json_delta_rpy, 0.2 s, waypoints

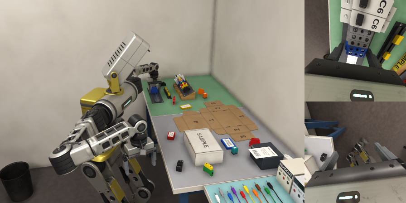R 311 -301 175, 0 0 -100, -67 -74 0, 110. L -30 752 33, -1 0 -100, 87 50 0, 69. Base. Camera 692 -1081 896, -34 83 -44, 93 36 -4

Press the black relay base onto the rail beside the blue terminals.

{"right": {"position": {"x": 0.0, "y": -0.2, "z": -0.3}}, "left": {"position": {"x": 1.1, "y": -0.3, "z": 29.1}, "rotation": {"roll": -0.2, "pitch": 0.2, "yaw": 0.0}}}
